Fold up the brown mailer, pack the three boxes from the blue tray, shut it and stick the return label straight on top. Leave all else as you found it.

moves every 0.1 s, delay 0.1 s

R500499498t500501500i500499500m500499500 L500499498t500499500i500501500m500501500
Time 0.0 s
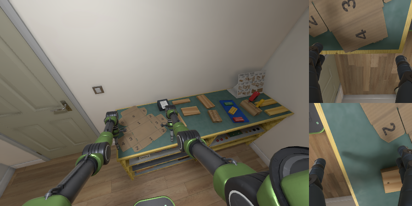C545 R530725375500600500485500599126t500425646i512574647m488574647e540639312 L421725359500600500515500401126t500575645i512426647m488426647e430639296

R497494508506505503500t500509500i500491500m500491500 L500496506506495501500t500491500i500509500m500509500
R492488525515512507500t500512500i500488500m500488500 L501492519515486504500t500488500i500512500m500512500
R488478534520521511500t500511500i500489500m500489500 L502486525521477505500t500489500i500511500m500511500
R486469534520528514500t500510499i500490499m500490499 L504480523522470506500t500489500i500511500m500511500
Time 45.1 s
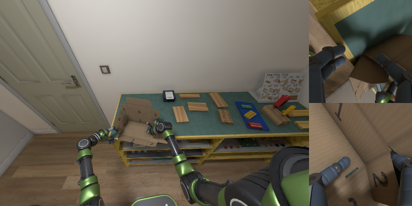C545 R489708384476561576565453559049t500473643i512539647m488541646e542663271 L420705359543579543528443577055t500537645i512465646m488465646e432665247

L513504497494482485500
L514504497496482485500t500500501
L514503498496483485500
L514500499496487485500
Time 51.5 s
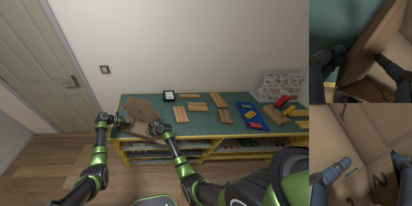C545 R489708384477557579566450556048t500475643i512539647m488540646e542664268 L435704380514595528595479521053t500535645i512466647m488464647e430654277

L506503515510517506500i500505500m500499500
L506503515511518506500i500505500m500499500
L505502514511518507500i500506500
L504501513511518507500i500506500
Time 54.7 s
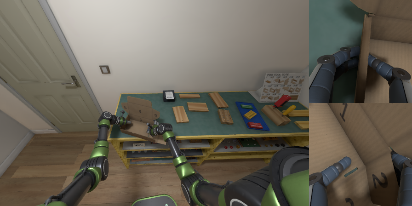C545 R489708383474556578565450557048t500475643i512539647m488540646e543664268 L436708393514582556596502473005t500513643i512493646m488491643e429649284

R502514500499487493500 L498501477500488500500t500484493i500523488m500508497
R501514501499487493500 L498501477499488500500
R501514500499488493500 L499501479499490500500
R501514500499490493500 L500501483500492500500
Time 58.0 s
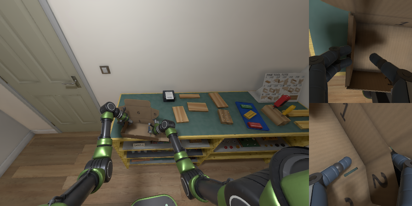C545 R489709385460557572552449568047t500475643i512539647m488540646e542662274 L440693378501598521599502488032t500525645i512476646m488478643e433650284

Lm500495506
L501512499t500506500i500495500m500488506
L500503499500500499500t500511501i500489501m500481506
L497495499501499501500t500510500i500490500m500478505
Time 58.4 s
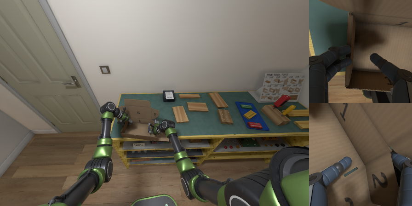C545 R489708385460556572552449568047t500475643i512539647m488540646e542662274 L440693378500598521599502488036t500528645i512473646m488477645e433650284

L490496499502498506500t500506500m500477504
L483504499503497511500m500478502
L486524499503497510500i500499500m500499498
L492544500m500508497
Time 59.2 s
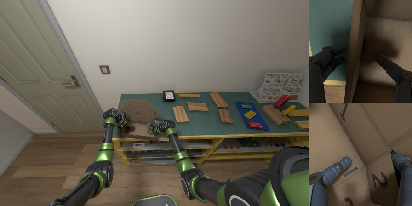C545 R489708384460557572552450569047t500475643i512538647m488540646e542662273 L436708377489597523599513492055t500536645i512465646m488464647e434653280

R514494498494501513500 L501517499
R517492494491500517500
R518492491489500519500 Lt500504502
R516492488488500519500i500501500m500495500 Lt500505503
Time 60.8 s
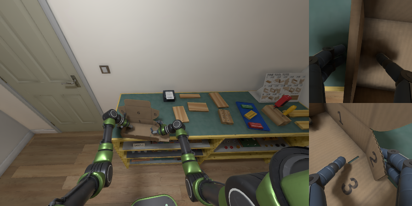C545 R497704378446556563567484572054t500464645i512536646m488536646e547663269 L436709377494597524599509491057t500538647i512465646m488464647e434653279

R501499496497502501500i500497500 L502513496500499505500t500505500
R500499492493506502500 L501519494499499507500
R499498487489510504500 L501521494t500502500
R495498484486514504500 Lt500502500
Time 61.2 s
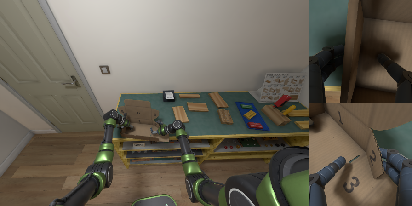C545 R497704377447558562570488570054t500464645i512536647m488535646e547663270 L437709377491596525599511492058t500540646i512465646m488464647e434653279

R486497484485517504500
R476496487485519503500 Lt500503501
R468495490485520503500
R463495495486520503500
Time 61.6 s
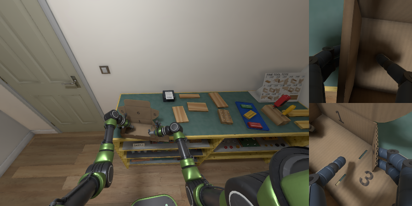C545 R492703373456566561582501557054t500464645i512536647m488535646e546665264 L437710378491596525599511492056t500537644i512465646m488464647e434653280

R458495503487520503500i500496499 Lt500503503
R457496512490518503500
R461497520494515502500
R469498524498512502500 Lt500503503
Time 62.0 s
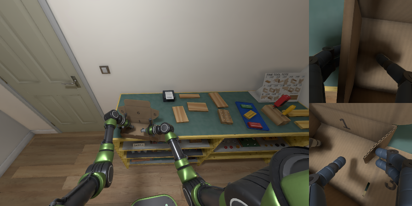C545 R480702374467573560592510537053t500464645i512534646m488535646e543664265 L437709378492596525599511492055t500537645i512465646m488464647e434653280

R479499523500509501500
R488499517500507501500i500499500
R497496503498507501500 Lt500502503
R506490488495509501500i500500501
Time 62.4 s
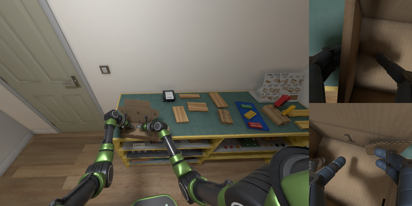C545 R474701380473573563595512527053t500464645i512533646m488535646e539663271 L437709378492596525599510492056t500537645i512465646m488464647e434653280

R513478477492513500500i500501501
R519468471489516499500
R524463469487518499500i500501500 Lt500502502
R530466468487517499500i500501500
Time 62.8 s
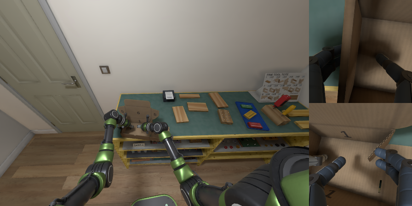C545 R478694373481579559598514513053t500464645i512534647m488535646e541664266 L437709378492596525599510492055t500537646i512465646m488464647e434653280

R540478465489515500500 Lt500501502
R550489463491513502500i500501500
R556498460492512503500 Lt500501501
R555503458493511503500
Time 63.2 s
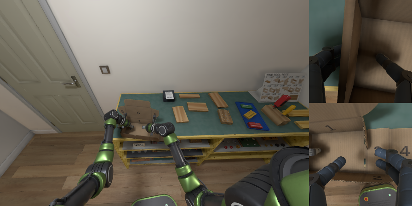C545 R492687361490585552599515495053t500464645i512534647m488535646e545666257 L437709378492596525599510492055t500537646i512465646m488464647e434653280

R548512453495509503500
R537521453497507502500
R525533462499504502500
R514540476499502502500 Lt500501502
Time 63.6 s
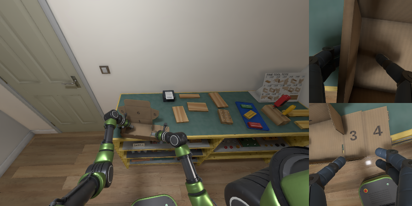C545 R507691347491587548597518484053t500464645i512535647m488535646e551665239 L437709378492596525599511492055t500536645i512465646m488464647e434653280

R507542494500500502500
R503537510500499504500
R500525527500497506500
R496513539499496508500
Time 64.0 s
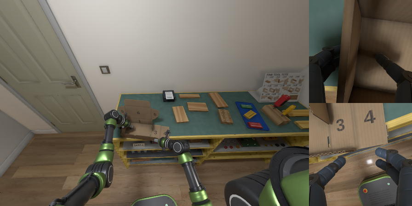C545 R510703344488587548596522484054t500464645i512535647m488535646e553664231 L437709378492596526599511492055t500536645i512465646m488464647e434653280

R490504545498494510500
R481498544496494509500
R471495537493494506500
R463493527490495500500
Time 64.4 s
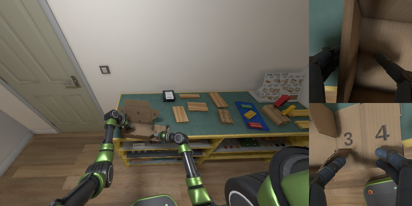C545 R506705357477586545594531489053t500464645i512535647m488535646e549666244 L437709378492596526599511492055t500536645i512465646m488464647e434653280

R457491513488498492500t500499500
R455490500487500486500 Lt500501502
R459490489488501483500
R466492483490502483500t500498500
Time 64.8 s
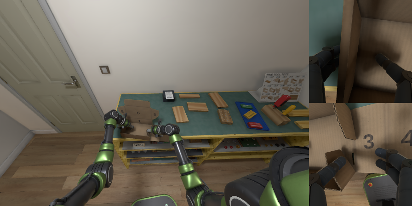C545 R494703361483593533597522489053t500465645i512535647m488535646e546665258 L437709378492596525599511492055t500536645i512465646m488464647e434653280

R476494482493502486500
R486495487496502489500
R498492500501504494500
R509486508505506497500
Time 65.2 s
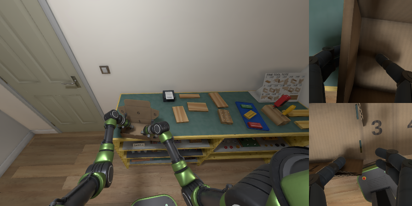C545 R487700355498597526599506485054t500464645i512535647m488535646e542665263 L437709378492596525599510492055t500536645i512465646m488464647e434653280

R519477505511510498500
R528473493514512497500
R539480478516515497500
R547493468516515497500
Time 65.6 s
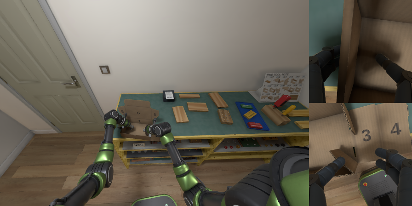C545 R494693356504593536597506475054t500463645i512535647m488535646e544665259 L437709378492596525599510492055t500536645i512465646m488464647e434653280

R550510464516515497500t500501500
R547525466516514497500 Lt500500502
R541540470517514496500
R533546476516512496500
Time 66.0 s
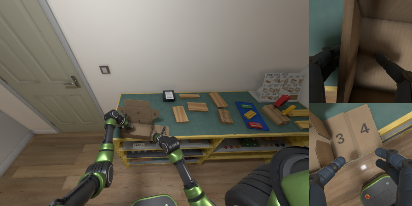C545 R509696345514585551592509461054t500464645i512535647m488535646e554665238 L437709378492596526599511492055t500536645i512465646m488464647e434653280

R520536484
R509521492
R502508498
hold
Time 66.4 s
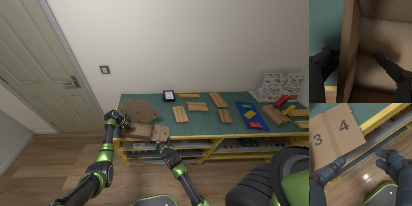C545 R516707340521578559588511454054t500464645i512535647m488535646e561662225 L437709378492596526599511492055t500536646i512465646m488464647e434653280

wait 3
R498501502
R498502503
R497502504
Lt500501502
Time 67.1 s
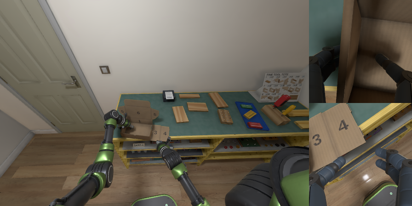C545 R517707340521578559588511454054t500464645i512535647m488535646e562662225 L437709378492596526599511492055t500536646i512465646m488464647e434653280

hold
hold
hold
R501523501504501500500
R502542502507502500500
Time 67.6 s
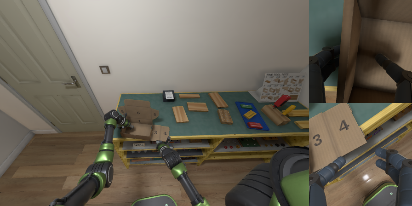C545 R516707341521578559588511454054t500464645i512535647m488535646e561662225 L437709378492596526599511492055t500536646i512465646m488464647e434653280

R504547508508502499500
R504534517506501500500
R504513521504499501500
R504496521502498503500
